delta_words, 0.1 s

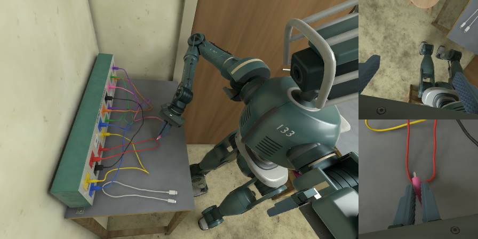R 23 687 474, -39 80 -46, -77 0 64, 11. L 230 296 12, 0 100 0, -35 0 94, 110. Base. Camera 740, 12 76 63, 99 -15 0

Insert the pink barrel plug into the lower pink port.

R left 4 up 26 away 13 tipaway 1 cw 3 close 10 L right 0 B500500500
